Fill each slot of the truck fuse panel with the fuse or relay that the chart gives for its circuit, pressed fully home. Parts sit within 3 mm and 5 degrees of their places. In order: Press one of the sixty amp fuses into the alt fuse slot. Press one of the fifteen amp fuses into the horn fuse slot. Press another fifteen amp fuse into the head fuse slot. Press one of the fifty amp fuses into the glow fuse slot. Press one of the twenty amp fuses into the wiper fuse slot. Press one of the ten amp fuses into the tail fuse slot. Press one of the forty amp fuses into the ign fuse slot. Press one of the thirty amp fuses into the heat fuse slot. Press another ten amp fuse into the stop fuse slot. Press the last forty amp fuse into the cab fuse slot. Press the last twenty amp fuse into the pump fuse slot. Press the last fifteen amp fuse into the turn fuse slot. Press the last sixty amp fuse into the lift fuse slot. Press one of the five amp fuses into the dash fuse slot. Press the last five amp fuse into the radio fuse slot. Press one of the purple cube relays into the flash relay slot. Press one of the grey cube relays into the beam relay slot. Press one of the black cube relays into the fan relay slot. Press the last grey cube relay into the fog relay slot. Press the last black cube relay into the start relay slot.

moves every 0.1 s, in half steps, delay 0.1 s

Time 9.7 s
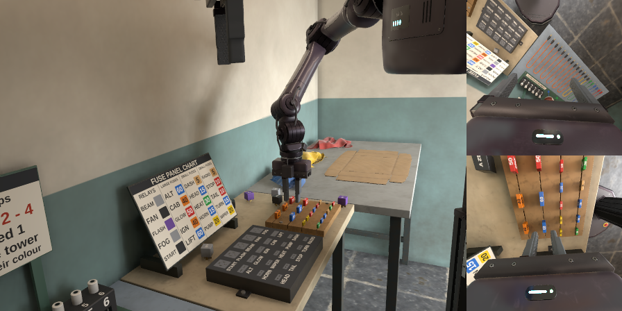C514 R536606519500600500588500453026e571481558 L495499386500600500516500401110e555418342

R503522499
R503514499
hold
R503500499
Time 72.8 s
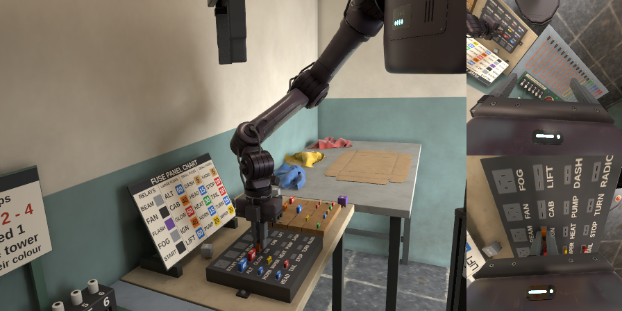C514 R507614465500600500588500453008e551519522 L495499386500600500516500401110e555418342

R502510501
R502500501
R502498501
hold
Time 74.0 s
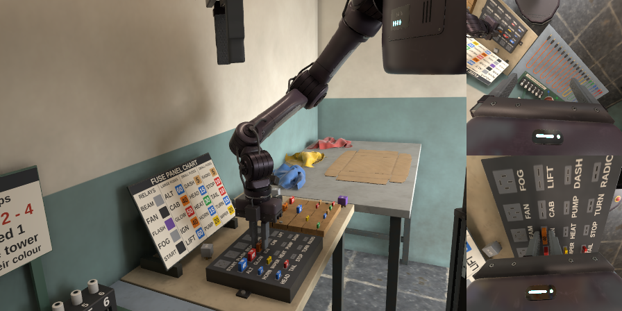C514 R507614466500600500588500453020e551519522 L495499386500600500516500401110e556418342

R503496499
R503478499
R504462500
R514464508499500502503
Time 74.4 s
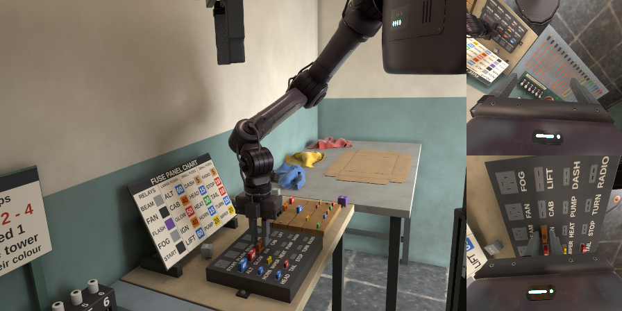C514 R507611466500600500588500453020e551519522 L495499386500600500516500401110e556418342

R528474521
R553486539
R572494554
R588500568
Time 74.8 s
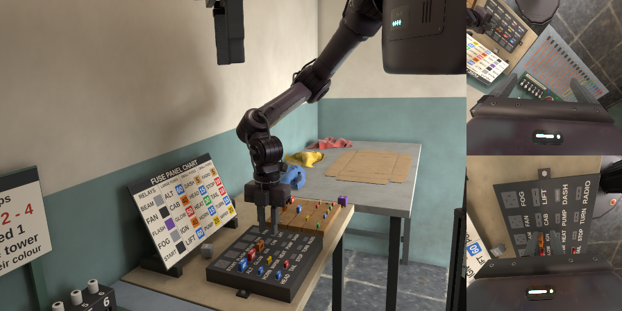C514 R515607472499600500588501453023e555516530 L495499386500600500516500401110e556418342

R596502574
R598506574
R594510570
R583516563
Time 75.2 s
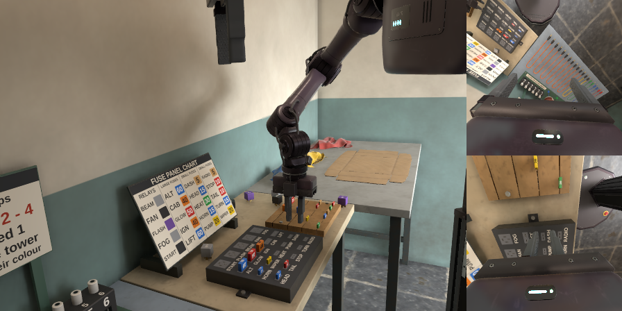C514 R535608489499600500588501452023e568505546 L495499386500600500516500401110e556418342

R574522555
R558524541
R546524534
R531518523
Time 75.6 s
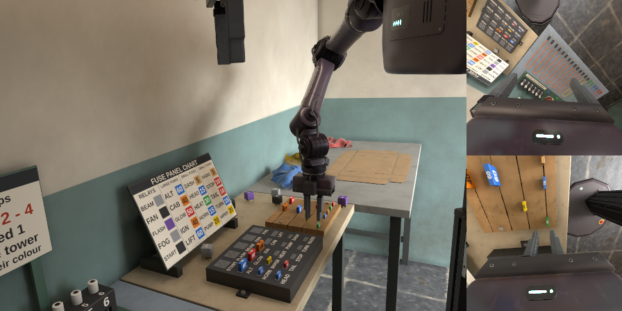C514 R550613500499600500588501453023e575494554 L495499386500600500516500401110e555418342

R520512513
hold
hold
hold
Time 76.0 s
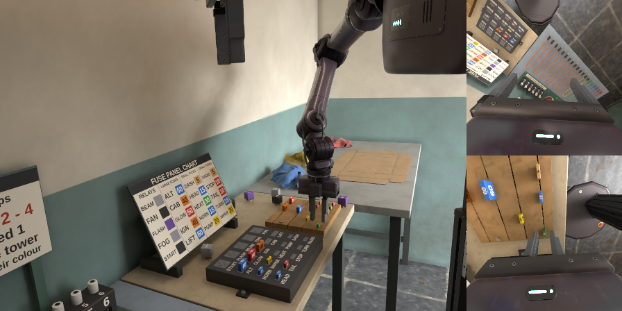C514 R553615503499600500588501453023e576492555 L495499386500600500516500401110e555418342

hold
hold
R502500496
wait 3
R503510499
